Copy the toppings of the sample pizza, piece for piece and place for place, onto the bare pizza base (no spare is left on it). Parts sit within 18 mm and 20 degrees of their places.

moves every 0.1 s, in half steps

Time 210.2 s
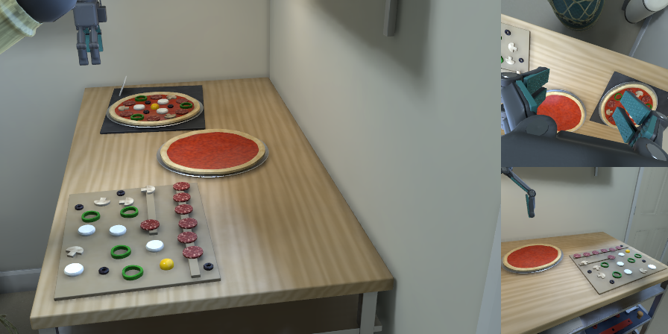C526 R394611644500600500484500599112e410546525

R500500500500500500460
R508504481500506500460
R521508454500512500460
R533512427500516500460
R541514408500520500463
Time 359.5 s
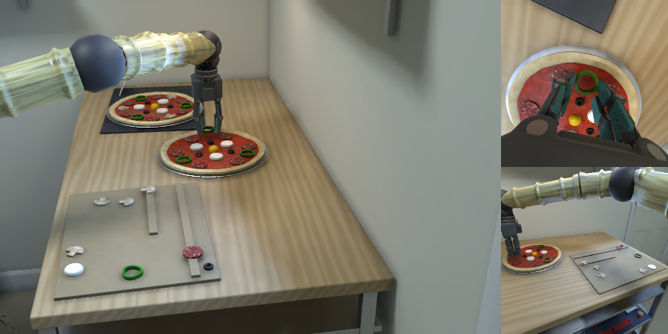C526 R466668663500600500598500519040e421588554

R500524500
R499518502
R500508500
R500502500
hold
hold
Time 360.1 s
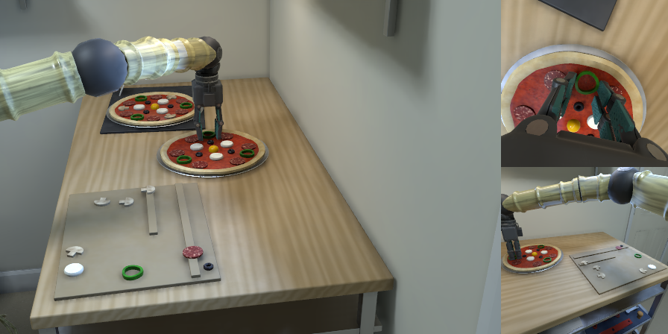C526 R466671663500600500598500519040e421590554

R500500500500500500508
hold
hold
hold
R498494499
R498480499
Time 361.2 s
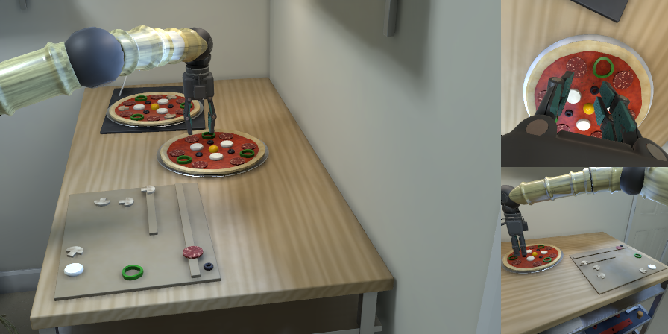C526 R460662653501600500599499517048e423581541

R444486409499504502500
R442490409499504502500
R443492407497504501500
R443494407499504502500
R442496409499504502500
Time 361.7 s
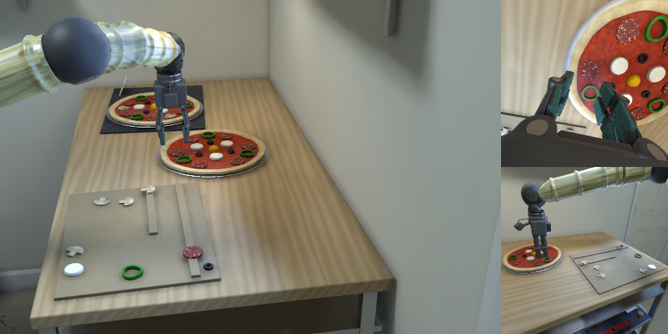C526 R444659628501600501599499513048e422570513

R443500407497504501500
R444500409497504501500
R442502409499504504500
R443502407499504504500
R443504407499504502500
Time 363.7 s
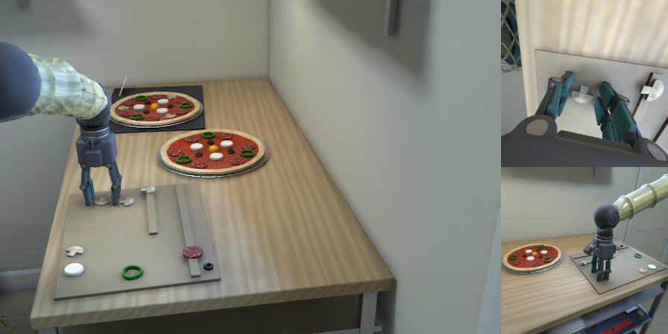C526 R410673572500600500600500504048e410567461

hold
R500500500500500500491
hold
hold
hold
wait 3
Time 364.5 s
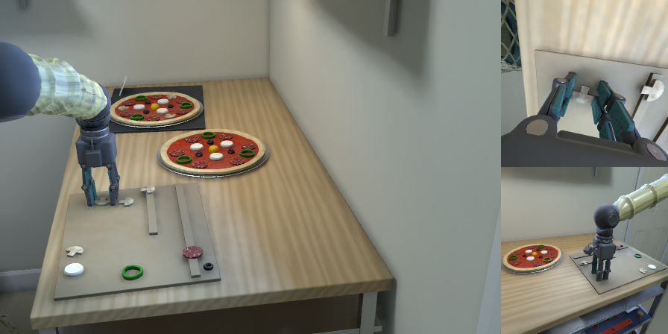C526 R410673572500600500600500504039e410567461

R500500500500500500497
R500500500500500500497
hold
R499500502
hold
hold
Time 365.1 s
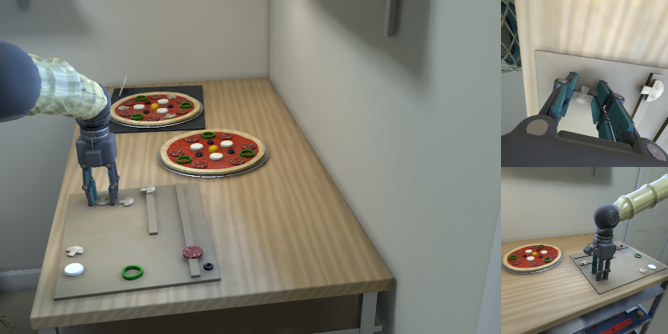C526 R410672572500600500600500504036e410567461

hold
hold
R500484500
R501468503500504500500
R504464514500518500500
R511468526500530500500
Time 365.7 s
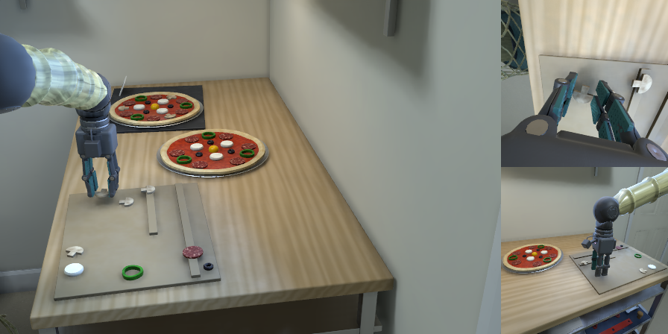C526 R411666573500600500600500495036e409564462

R520474542500536500500
R526478552500538500500
R528482557500538500500e516488555
R528486559500538500500
R528490559500538500500
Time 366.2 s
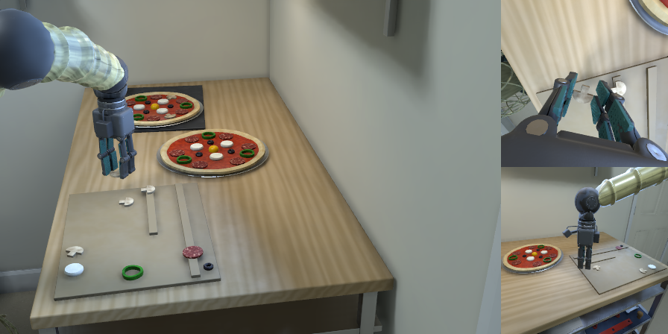C526 R418661588499600500591500459036e412559475

R530492559501538498500
R530492559501538498500
R528494559501538498500
R528496557501538498500
R528496557502538501500
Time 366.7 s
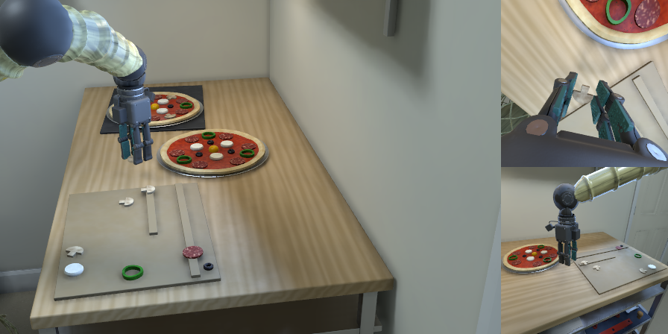C526 R426660604500600499570500429036e414556493

R530498559502536501500
R530498559501536498500
R528500559501538498500
R528500559501538498500
R530502558501538498500
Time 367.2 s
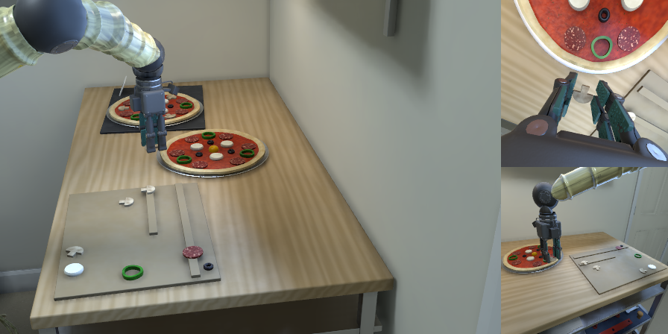C526 R435660621500600500540500408036e416556510

R530502558500538500500
R528504559500538500500
R528504559501538498500
R528506559501538498500
R528508559501538498500
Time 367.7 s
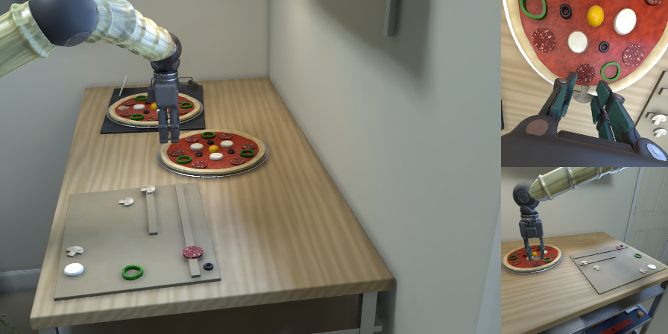C526 R443661637500600499503499400036e416557528

R528514557501536498500
R528516553503536499500
R522516543503538499500
R514516529500536500500
R506510514500522500500
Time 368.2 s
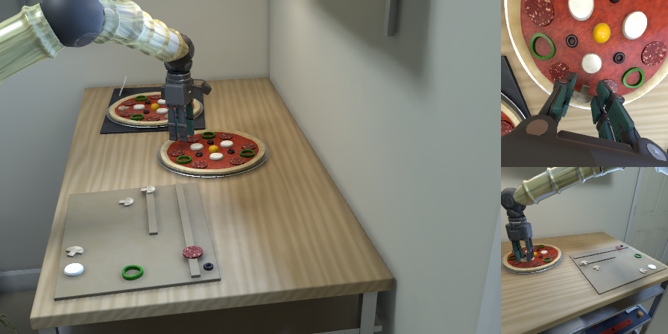C526 R449665649499600500470499405036e415561543

hold
hold
hold
hold
R497512501
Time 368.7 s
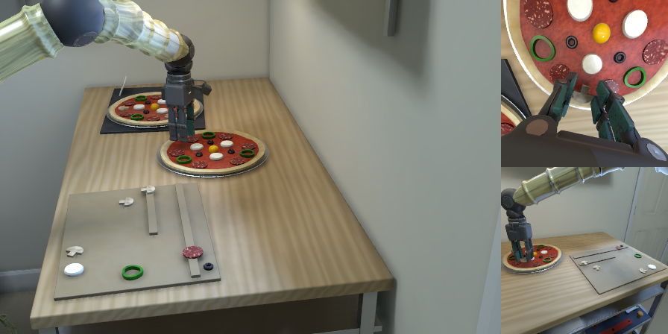C526 R449666649500600500469500405036e415562543

R496522501500498500500
R497524501
R500520500
R498512499
hold
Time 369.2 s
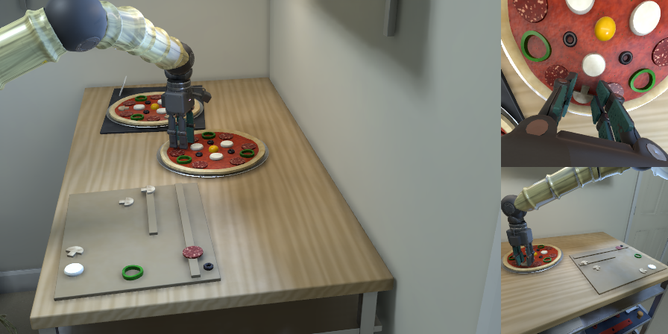C526 R449671649500600500470500405036e416564544

hold
hold
R500500500500500500511
hold
hold
hold
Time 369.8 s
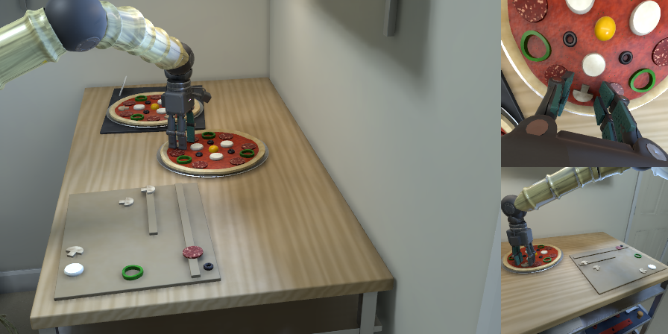C526 R449671649500600500470500405047e416564544

R500490500
R500474500
R496464486500498500500
R487462462500492500500
R478466435500488500500
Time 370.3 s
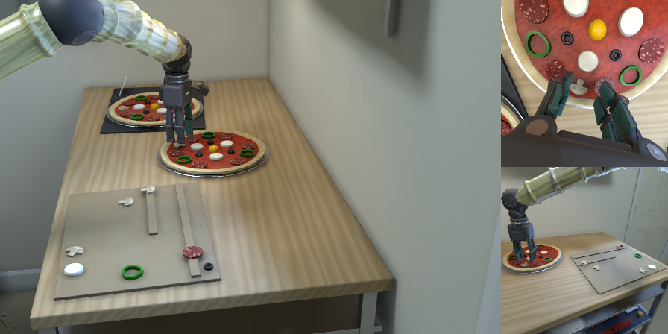C526 R447664645500600500472500404047e415559539

R471476411500488500500
R468482400500488500500
R467488398500486500500
R467492398499486502500
R465496397497488501500
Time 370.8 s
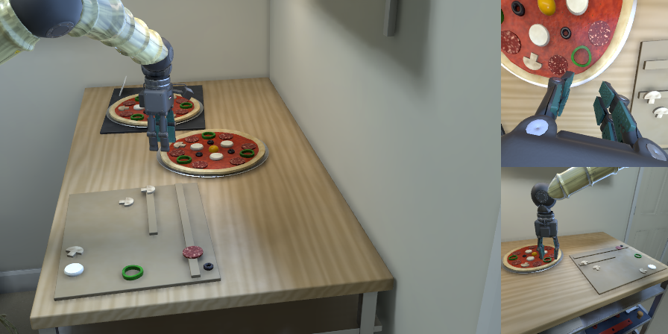C526 R439660619500600501485501401047e413550513

R465498397497488501500
R467500398497488501500
R468504396499488502500
R468506396499488502500
R465512397497488501500
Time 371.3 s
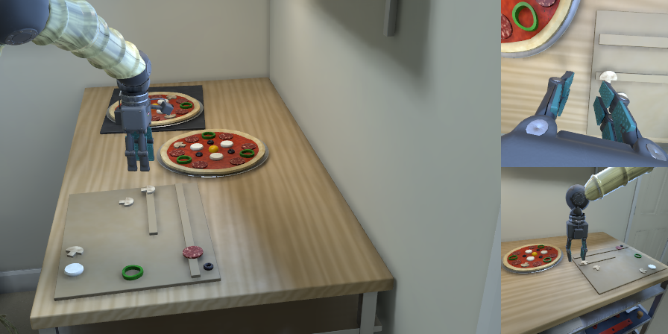C526 R429660590500600501496501400047e407546486

R466516399498488499500
R471520411497488501500
R478524435499486502500
R487522460499490502500
R494510486497496501500
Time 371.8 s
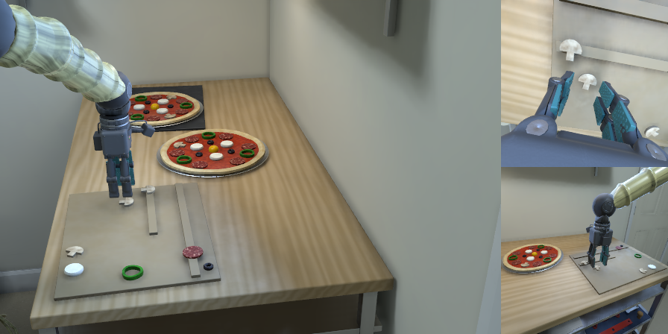C526 R422665569500600501508501400047e402548467

hold
hold
hold
hold
R501518498
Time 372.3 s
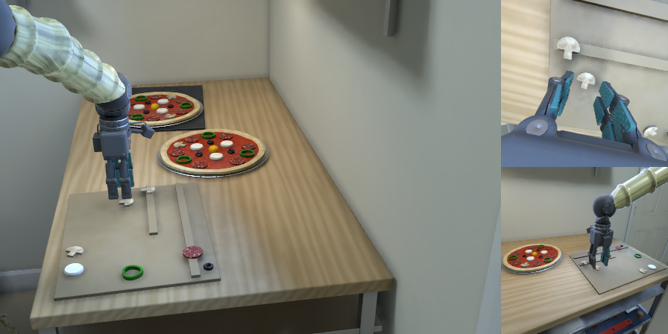C526 R422666569500600500508500400047e402548467

R503534499
R502534501
R500524500e510514503
Re505510497
hold
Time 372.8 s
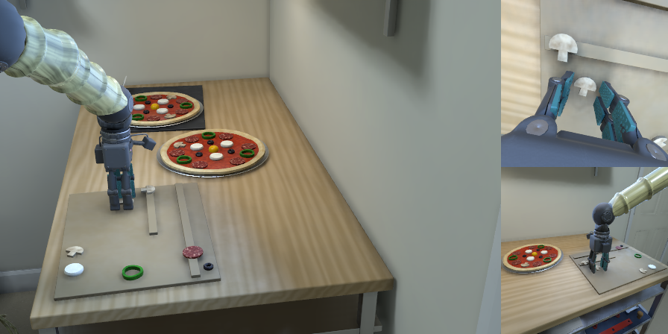C526 R422673569500600500508500400047e405552468

R499500502
R499500502
R500500500500502500492
hold
hold
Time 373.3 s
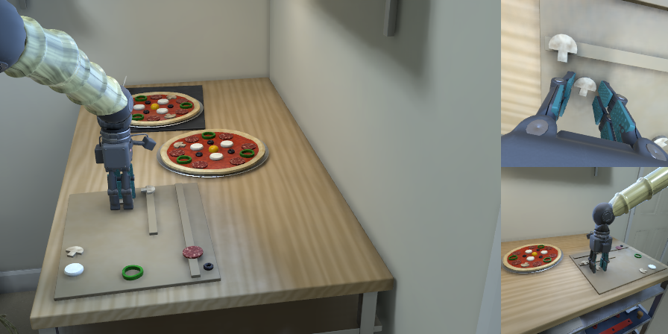C526 R422673569500600500507500400039e405552468

R499500502
hold
hold
hold
R500500500500500500497
hold
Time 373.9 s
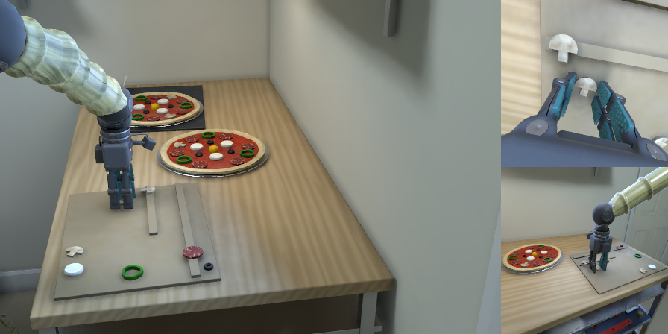C526 R422673569500600500507500400037e405552468

hold
hold
hold
hold
R500482500
R501466503500502500500
